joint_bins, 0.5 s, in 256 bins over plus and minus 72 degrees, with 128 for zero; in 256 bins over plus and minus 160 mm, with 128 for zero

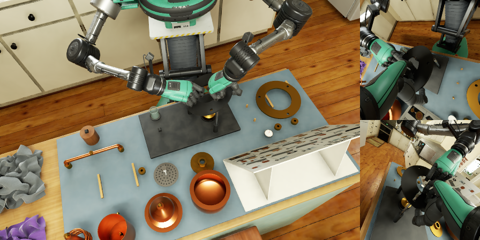R joints 52 39 -48 104 96 -62 -33, 447 -3 149, -4 34 -94, 17 93 33, 25, tips 16 20 107, 16 75 107, 6 44 73, -10 41 65, -21 39 58. L joints 84 33 -67 86 98 -101 -61, 475 117 189, 10 32 -94, 42 85 33, 21, tips 16 -22 107, 17 -72 108, 6 -44 71, -10 -40 63, -21 -39 57. Torso joints 312. Base. Camera 1000 -46 929, -52 -1 -85, 10 99 -7

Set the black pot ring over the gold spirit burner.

128 128 128 128 128 128 128 23 130 136 122 130 122 124 129 128 124 128 128 125 129 129 126 128 128 128 128 128 128 128 0 130 120 123 129 135 126 128 127 122 128 128 125 128 128 126 128 128 128 128
